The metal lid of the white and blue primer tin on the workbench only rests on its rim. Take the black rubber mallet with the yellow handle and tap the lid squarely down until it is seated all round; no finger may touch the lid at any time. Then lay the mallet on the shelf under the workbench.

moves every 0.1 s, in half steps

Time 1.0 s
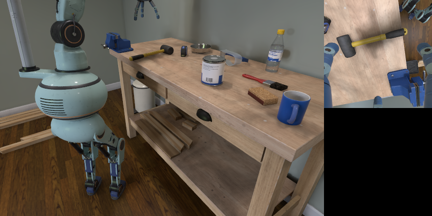C529 R473533610501600501402500520142t500418647i571541647m429541647e414457547

Rt500501500i499500500m501500500
R502502499500510500500t500512500i490494500m510494500
R504506501500524500500
R507510502500542500500t500510499i491495499m509495499
R507514504500558500500t500506499i491495499m509495499
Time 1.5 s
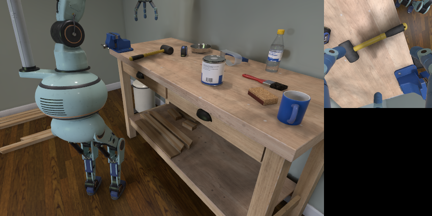C529 R474535610501600501410500543120t500432647i559534647m441534647e414458548

R509516504500566500500t500505500i490495500m510495500
R511518503500570500500t500505500i490494500m510494500
R511518503500570500500t500506500i489494500m511494500
R509518504499570498500t500508500i490494500m510494500
R509516504499570498500t500509500i490494500m510494500
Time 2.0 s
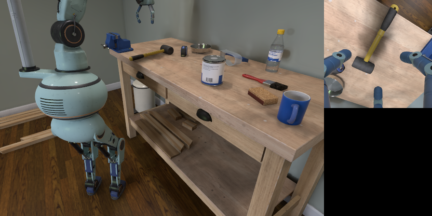C529 R476540611501600500454500589089t500442646i543525647m457525647e417460550

R509516502500570500500t500509500i490494500m510494500
R511516501500570500500t500509500i490494500m510494500
R511518503500570500500t500508500i495497500m505497500
R511518503500570500500t500511500i496497500m504497500
R511518503500570500500t500512500i497498500m503498500
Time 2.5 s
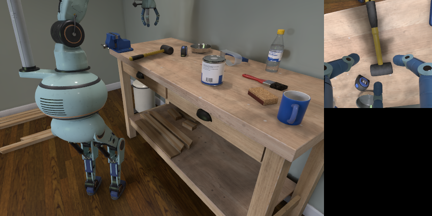C529 R479544612501600500513500599065t500455647i533519647m467519647e419462552

R511516503500570500500t500501500
R509516504500572500500t500506499i488493497m512493497
R509518504499570498500t500505500i499500500m501500500
R509518504499570498500t500508499i493496498m507496498
R509516504502570499500t500502500i504503501m496503501
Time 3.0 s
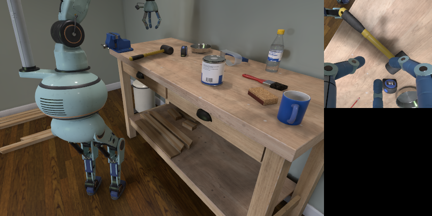C529 R482549613501600499576500565046t500466646i525515645m475515645e422464554

R511516503502570499500i504502501m496502501
R511518503500570500500
R511518503500570500500
R509516504500570500500
R509516504500570500500
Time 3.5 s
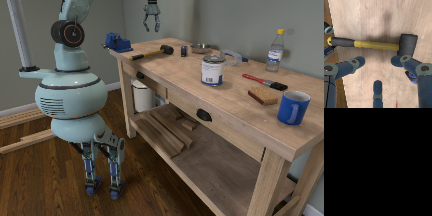C529 R485554614500600500600500505053t500466646i530517647m470517647e425467556

R511518503499570498500
R511518503499572498500
R509516504500570500500
R509516502500570500500
R511520501500570500500
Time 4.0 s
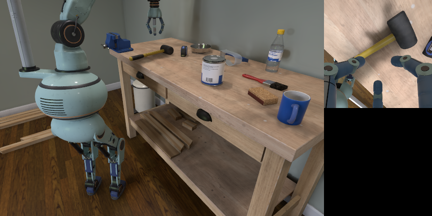C529 R488558615500600500582500442053t500466646i530517647m470517647e428469558

R511524503499570498500
R509542504499558498500
R505562503502540499500
R502564499502522499500
R499554498500510500500
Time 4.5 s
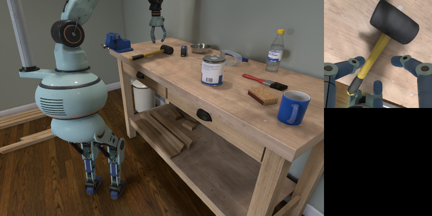C529 R489572615500600500553500415053t500466646i530517647m470517647e431474561

R500532500
R500514500
hold
hold
R500502500
R499514498
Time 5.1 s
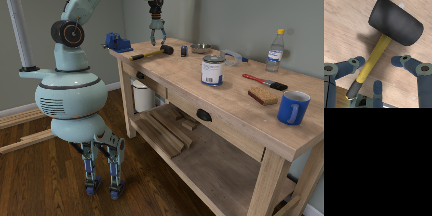C529 R489575615500600500552500415053t500466646i530517647m470517647e432475562

R501528496
R501538496
R501544498500502500500
R499542498
R500536500
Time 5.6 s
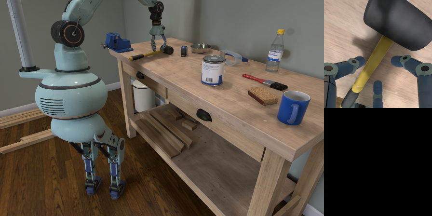C529 R490585614500600500552500414053t500466646i530517647m470517647e435479564

R500526500
R500518500
R500510500
hold
hold
